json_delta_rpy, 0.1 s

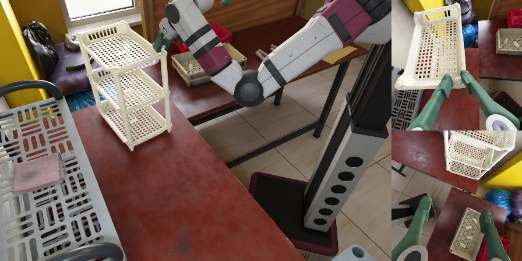R 460 -148 394, 29 41 -86, 81 -59 -1, 100. L 551 143 352, 57 -31 -76, -47 -88 0, 18. Camera 251 887 763, 19 -70 -69, -97 -26 0

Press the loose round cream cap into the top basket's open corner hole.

{"left": {"position": {"x": -0.5, "y": -0.1, "z": -2.0}, "grip": 0.15}}
